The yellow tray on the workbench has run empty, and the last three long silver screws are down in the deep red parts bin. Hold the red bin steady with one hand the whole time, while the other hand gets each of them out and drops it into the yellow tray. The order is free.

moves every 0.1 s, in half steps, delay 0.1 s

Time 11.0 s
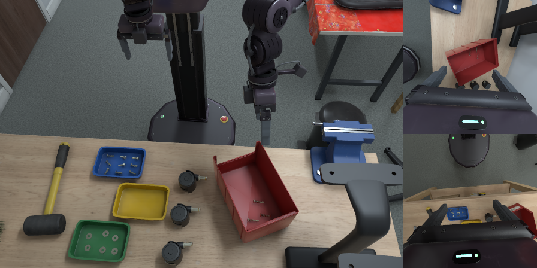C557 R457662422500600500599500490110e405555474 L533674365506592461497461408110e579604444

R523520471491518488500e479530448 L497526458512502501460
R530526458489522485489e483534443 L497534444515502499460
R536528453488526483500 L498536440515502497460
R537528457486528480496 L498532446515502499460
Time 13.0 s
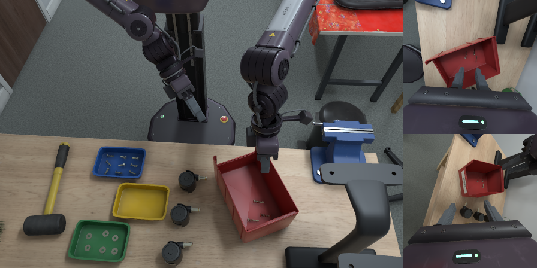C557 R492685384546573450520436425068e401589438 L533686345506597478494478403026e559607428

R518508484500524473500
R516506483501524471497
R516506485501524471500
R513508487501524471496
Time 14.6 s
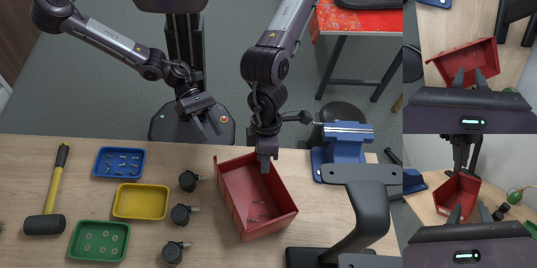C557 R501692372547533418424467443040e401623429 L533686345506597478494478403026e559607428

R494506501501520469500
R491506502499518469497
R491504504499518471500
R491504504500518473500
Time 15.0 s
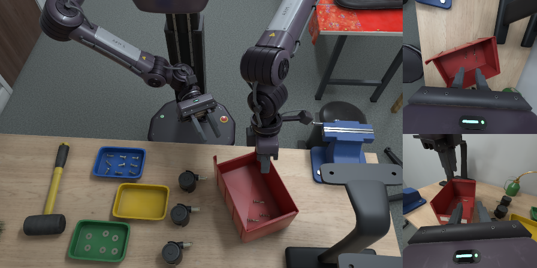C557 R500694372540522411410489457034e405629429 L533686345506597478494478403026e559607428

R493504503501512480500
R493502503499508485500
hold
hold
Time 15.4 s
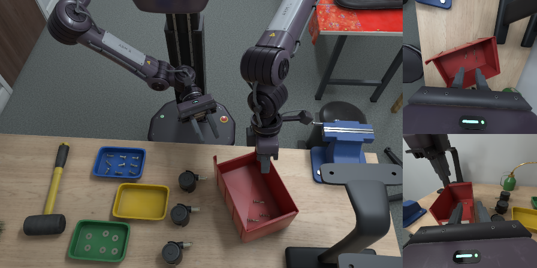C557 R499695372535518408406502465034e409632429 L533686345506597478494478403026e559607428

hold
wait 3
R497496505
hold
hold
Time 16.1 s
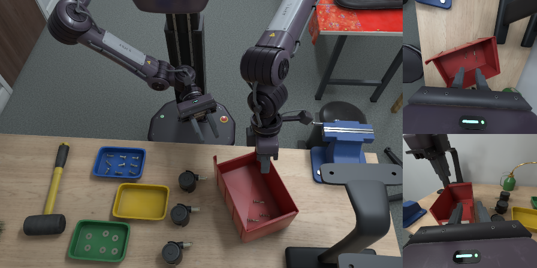C557 R499694372535517408406502465034e409632429 L533686345506597478494478403026e559607428

hold
R500504502 L499502504
R500516502e500520500 L499516504e491516496
R497532503e498538500 L497532503e489534495
R497542503e498550501 L497542503e491546494
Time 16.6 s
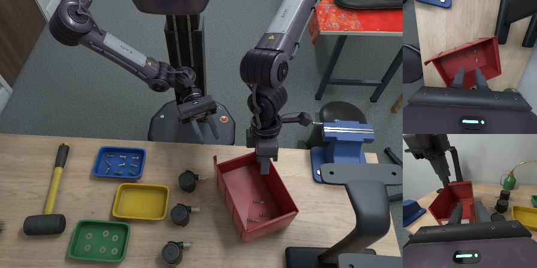C557 R499697372535517408406502465034e409633429 L533689345506597478494478403026e559608428

R498544501e502546500 L497542503e493544494
R498538501e500542500 L499536504e493542496
R499522504e494534501 L499522504e491534496
Re494518501
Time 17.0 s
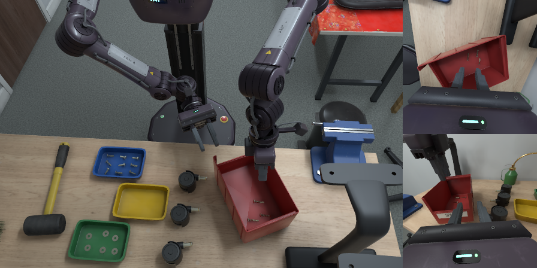C557 R499707372535517408406502465034e410643429 L533698345506597478494478403026e559617428

hold
hold
hold
hold
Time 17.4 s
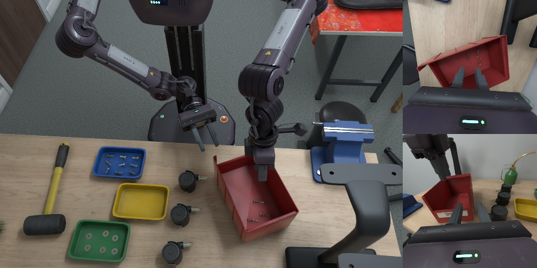C557 R499707372535517408406502465034e409644429 L533698345506597478494478403026e559619428

R503502486500502498497 L498518501
R509506469500502498494 L497534503499498498497
R513508460 L497540503
R514508458500500500496 L498534501
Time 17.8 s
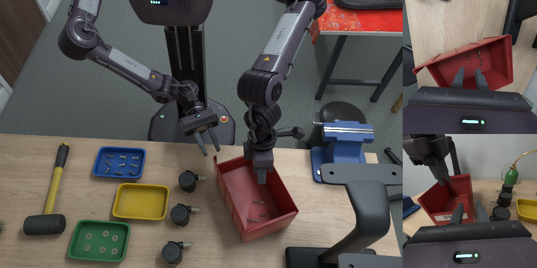C557 R500708367534517408406503466028e410647429 L533703345507597477495478403026e559621427

R513506462 L498520501
R511504472
R504500484
hold
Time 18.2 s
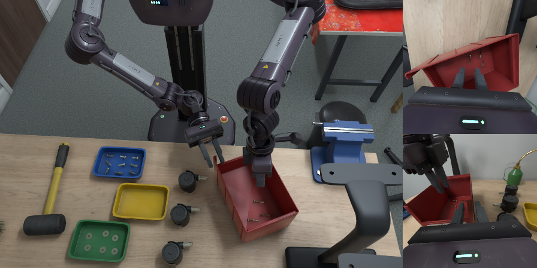C557 R503710359534517408406503466026e412651429 L533707345507597477495478403023e559623427

hold
R499498504500500500491 L499498504
hold
hold
hold
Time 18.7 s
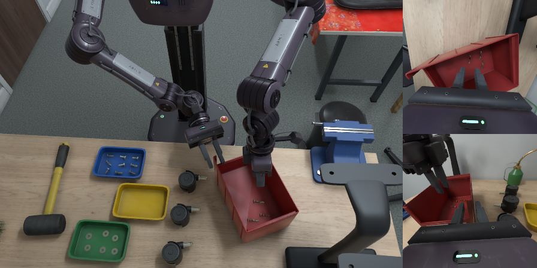C557 R503710359534517408406503466026e412651430 L533707345507597477495478403023e559623427

hold
hold
R498498501500500500496
hold
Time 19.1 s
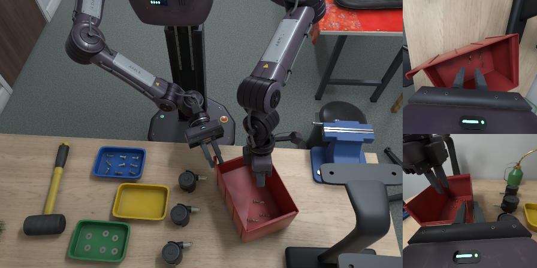C557 R503710359534517408406503466017e412651430 L533707345507597477495478403023e559623427

hold
R497498503500500500495
hold
hold
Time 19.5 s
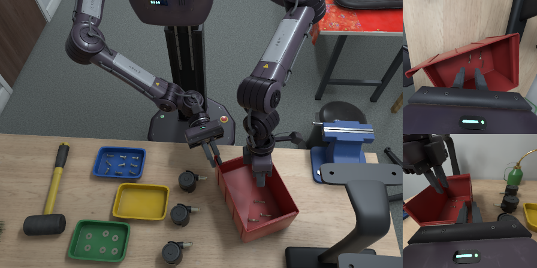C557 R503710359534518408406503466009e412651430 L533707345507597477495478403023e559623427

hold
L500514500500502500500
L501532496
L502556490500502500500
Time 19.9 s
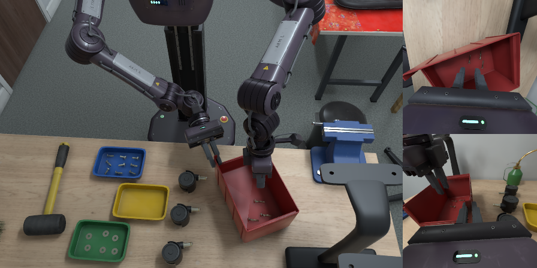C557 R503710359534518407406502466009e412651430 L533709345507597477494478403023e559624427

L503572486
L503574486500502500500
L503564488
L501546494
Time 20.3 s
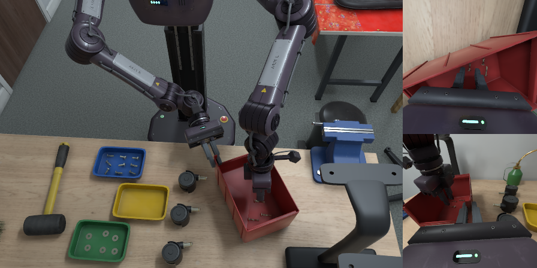C557 R503710359534518407406502466009e412651430 L534725341507597478493478403023e555632424

L500530498
L500520498
L500516500
L498508501
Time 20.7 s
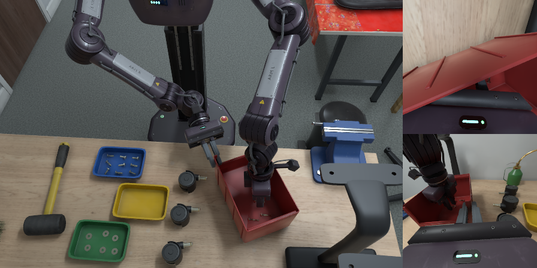C557 R503710359534518407406502466009e412651430 L535732340507597477493478403023e552637422

hold
L500504502500500500483
hold
hold
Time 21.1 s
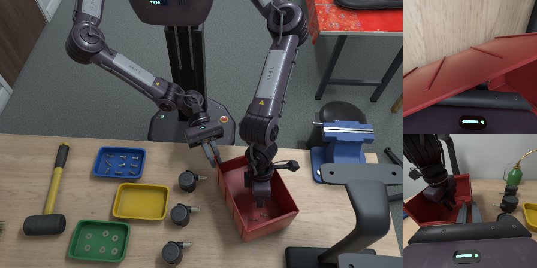C557 R503710359533518407406502466009e412651430 L535732340506597478493478403023e551637422

hold
hold
hold
hold
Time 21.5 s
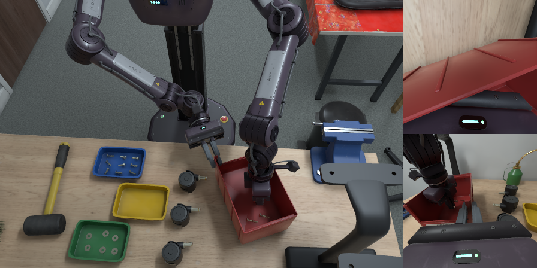C557 R503710359533518407406502467010e412652430 L535733339506597478493478403004e551638422

L499502504
L499492506
L498476510
L494448515e509466504
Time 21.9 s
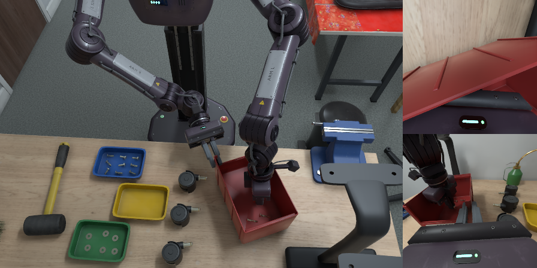C557 R503710359533518407406502467009e412652430 L535732340506597478493478403004e551637422

L493422521
L492404525
L494400527
L494400527
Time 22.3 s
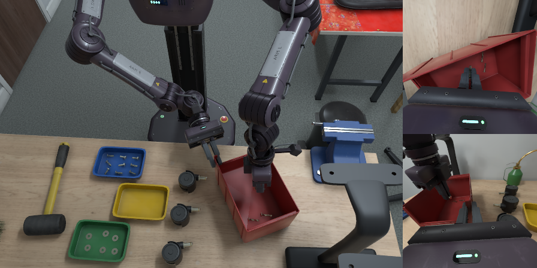C557 R503710359534518407406502466009e412651430 L534714344506597477493478403004e557628425

L492404525
L493418521e500460510
L494442517e492462506
L495466511e491474504
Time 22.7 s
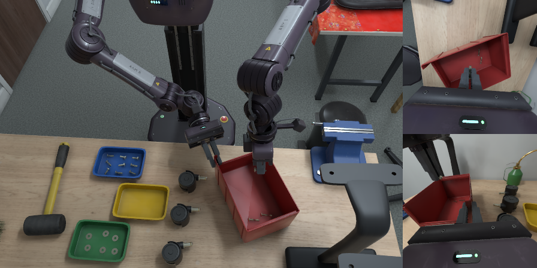C557 R503710359534518407406502466009e412651430 L533696348506597477493478403004e561618429

hold
hold
hold
hold
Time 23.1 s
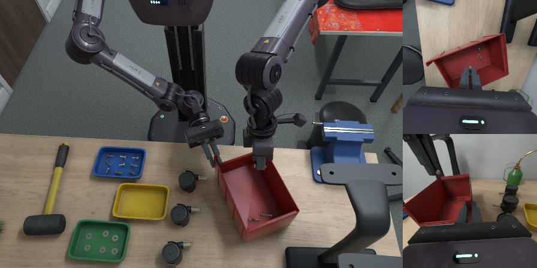C557 R503710359534518407406502466009e412651430 L532693349506597477493478403004e561614430

L479498501500500502500
L457498498497500503500
L431498496494502507500
L413498496494502509500
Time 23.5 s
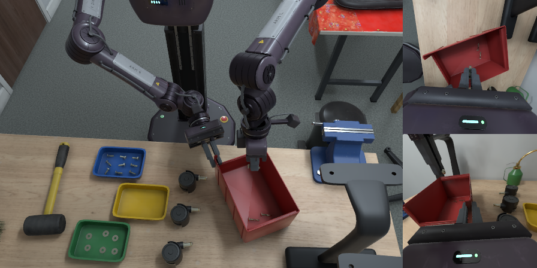C557 R503710359534518407406502466009e412651430 L526693348504597476494476403004e559614429

L401502493494500509500
L395506492493500511500e448508476
L393512493493502511500
L397516494493502511500
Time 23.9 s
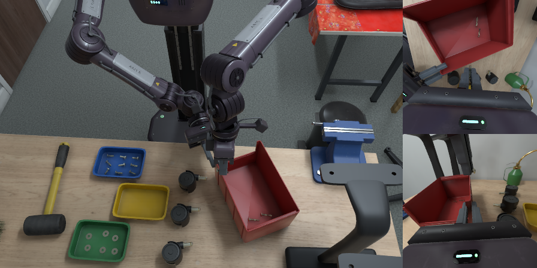C557 R503710359534518407406502466009e412651430 L504694346497596472495471404004e551616425

L399524493494500509500
L399526493494500509500
L397528494493502511500
L399528493493502511500
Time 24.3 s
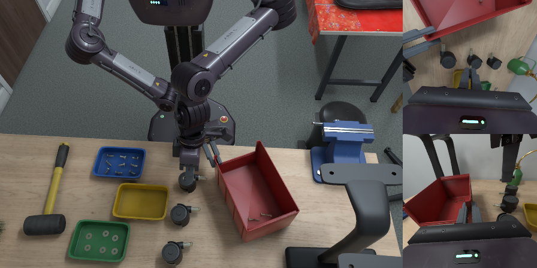C557 R503710359534518407406502466009e412651430 L482700343490594468496467406004e540620421

L399530493494502509500e427528489
L401530493494502509500e422528492
L407536495494500509500e421534496
L417544495494500507500
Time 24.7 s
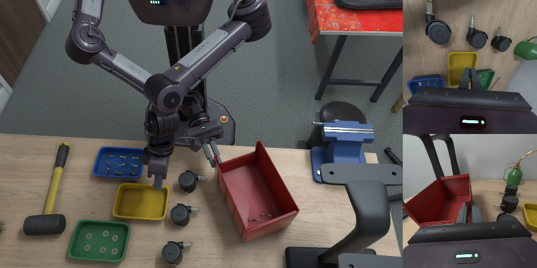C557 R503710359534518407406502466009e412651430 L460707341483592464498463407004e525626418

L433548497495502505500
L447552498497500503500
L461556499
L469558501498500501500
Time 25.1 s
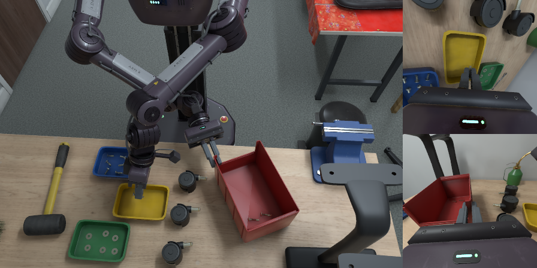C557 R503710359534518407406502466009e412651430 L445719340480590462499461408004e511635419

L477548503
L487534503
L495516503
L501504506
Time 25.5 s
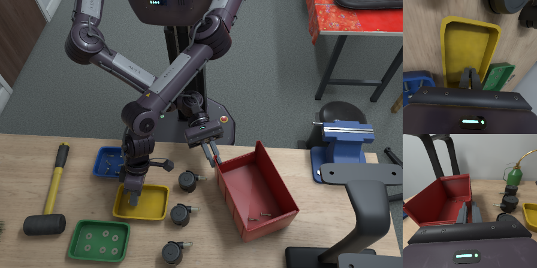C557 R503710359534518408406502466009e412651430 L441729339479590462499460408004e501644422

hold
hold
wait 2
L503498505
L507498506
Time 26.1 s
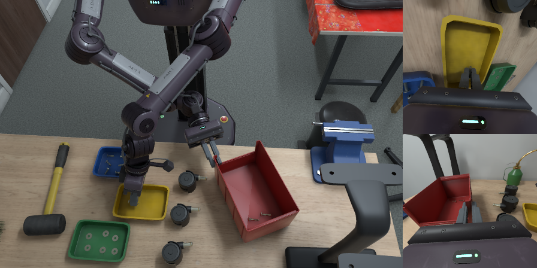C557 R503710359534518407406502466009e412651430 L441729339479590461499460408004e501644422

L507498506
hold
hold
L503498507500500500518
hold
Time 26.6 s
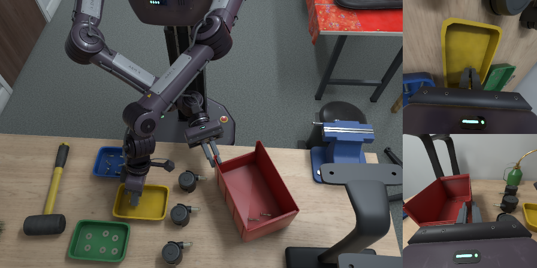C557 R503710359534518407406502466009e412651430 L441729339479590461499460408004e502644422

hold
hold
hold
L501498504
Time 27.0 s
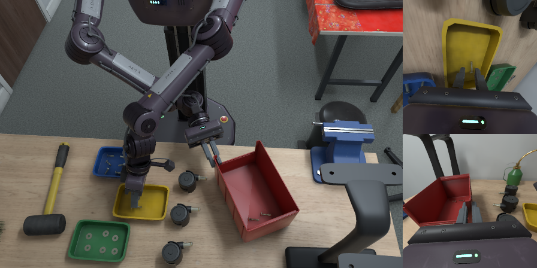C557 R503710359534518407406502466009e412651430 L441729339479590461499460408022e502644422

L503494505
L507480504
L514462503500500498500
L522436503503498497500
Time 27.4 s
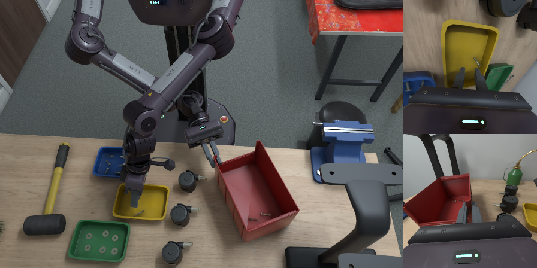C557 R503710359534518408406502466009e412651430 L442726339480590461499460408022e503643421

L530416503503498497500
L540408503503498497500
L553410502503498495500
L570422500504496493500e533446500
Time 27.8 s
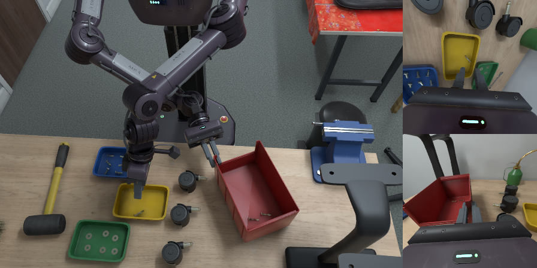C557 R503710359534518408406502466009e412651430 L448711339482591462499462408022e510632419

L582438501506496493500e539454501
L595458500506496491500
L603476499506496491500
L607486500504496491500
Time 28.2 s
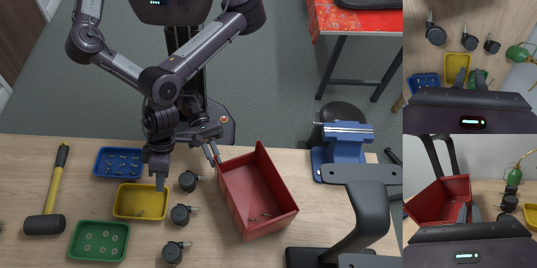C557 R503710359534518407406502466009e412651430 L468697338489593466500465406022e521622419

L607492500504496491500
L607494500506496491500
L607496500506496493500
L605496498504496493500
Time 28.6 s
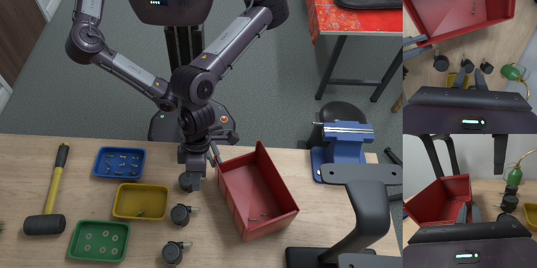C557 R503710359534518407406502466009e412651430 L492695337496595469501469405022e535619420

L607496498504496491500
L603500498504496491500e521496505
L600510495504496491500
L582532491503498495500
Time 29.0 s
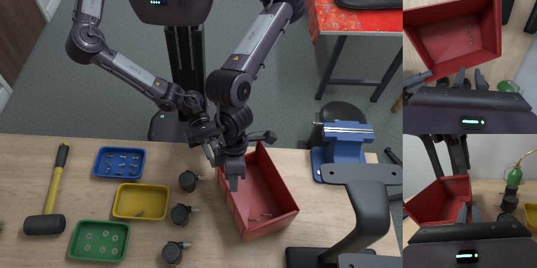C557 R503710359534518407406502466009e412651430 L516695336503596472502472404022e545618422

L561554486503498497500
L536552486
L514536491
L506518499
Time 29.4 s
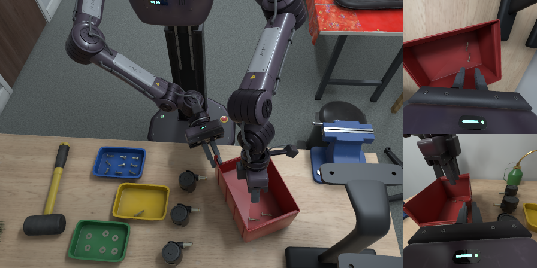C557 R503710359534518408406502466009e412651430 L528706332505597474502474403022e546624421

hold
hold
hold
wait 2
L497498505
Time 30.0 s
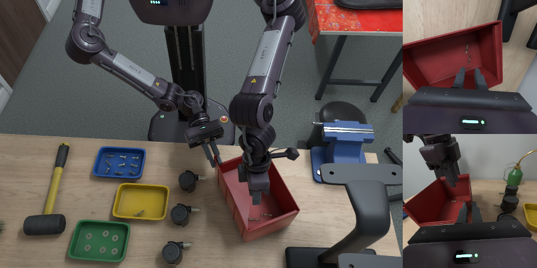C557 R503710359534518408406502466009e412651430 L529707332505596474502474404022e546625421

L495498505
L495498505
hold
hold
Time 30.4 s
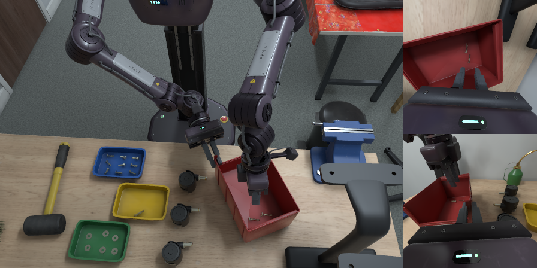C557 R503710359534518408406502466009e412651430 L528707332505596474502474404022e545625421

L500514500500502498500
L501532496500504498500
L502556492500506498500
L505572487500506498500
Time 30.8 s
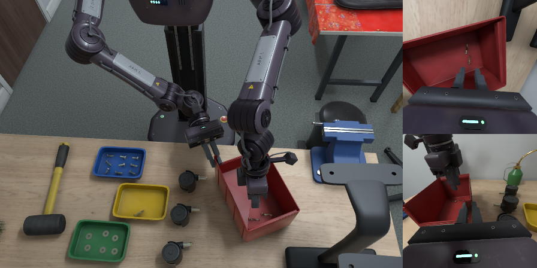C557 R503710359534518408406502466009e412651430 L528713331506596474500474403022e543627420

L503574486
L503564488
L502546492e441554496
L500528498e452544501
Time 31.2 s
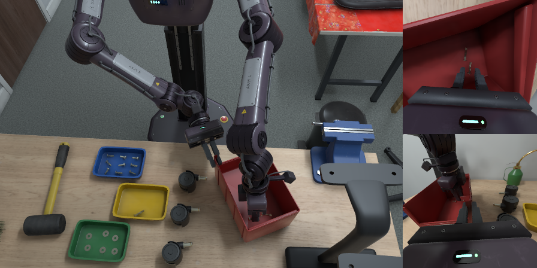C557 R503710359534518408406502466009e412651430 L530729327506597475498475403022e533640418

L501518502e463538502
L501516504e468534505
L499508506e479522503
L499506506499500498483e487514501
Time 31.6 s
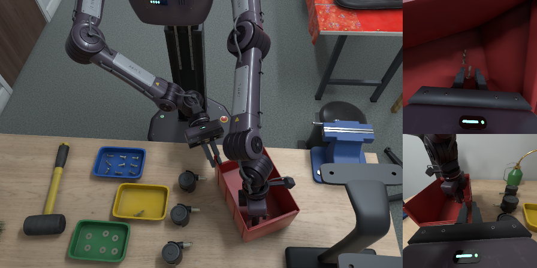C557 R503710359534518407406502466009e412651430 L530732326506597475498475403023e526646418

hold
hold
hold
hold
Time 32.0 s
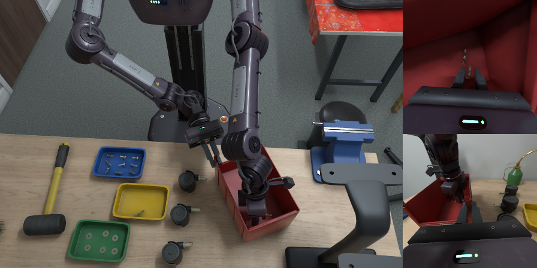C557 R503710359534518407406502466009e412651430 L529732326506597475498475403015e525647418

L503504505
hold
hold
L502496511
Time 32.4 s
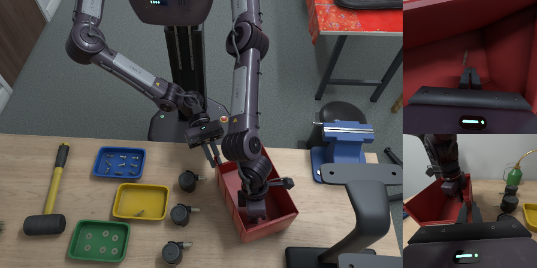C557 R503710359533518407406502467009e412652430 L530732325506597475497475403004e525647418

L500480516
L499450522
L495418530
L492402535
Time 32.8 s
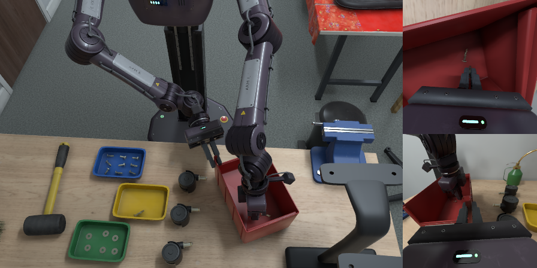C557 R503710359533518407406502467009e412651430 L529725327506596474498474403004e533640418

L492398535
L493400531
L491406529
L492422527
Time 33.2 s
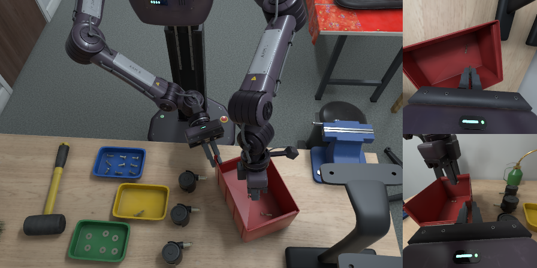C557 R503710359534518407406502466009e412651430 L528704333506596474497474404004e546625421

L495444519
L499468512
L496486507
hold
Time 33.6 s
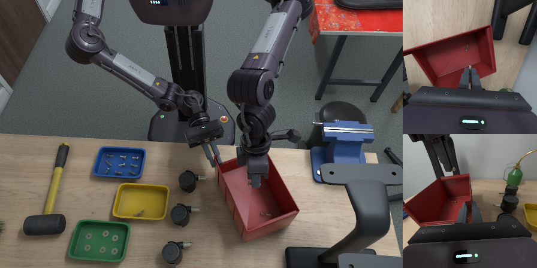C557 R503710359534518407406502466009e412651430 L528693336506596474498474403004e549619424

hold
hold
L480498506500500502500
L457498506497502503500
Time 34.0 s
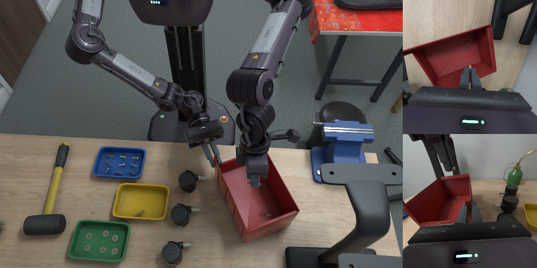C557 R503710359534518408406502466009e412651430 L527693336506596474498474403004e549618424

L429498506497502505500e473498494
L410500506496502507500
L396502506494504509500
L391508507493504511500
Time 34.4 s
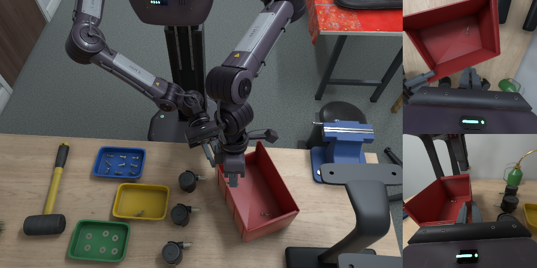C557 R503710359534518407406502466009e412651430 L510693337501596472497472404004e545618423

L393516508493504511500
L395522508493504511500
L397530509494502509500
L398532507493502511500
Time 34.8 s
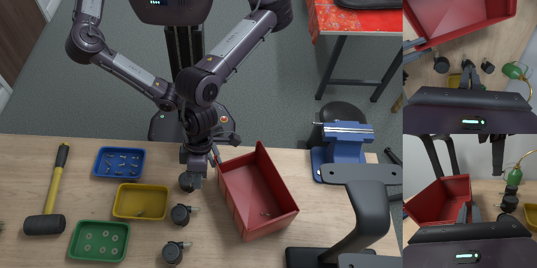C557 R503710359534518407406502466009e412651430 L487698338493594467497467406004e538621420

L398534507493504511500
L402536506493504511500e440530492
L406542507494504509500e437532496
L414548507494502507500e436536499
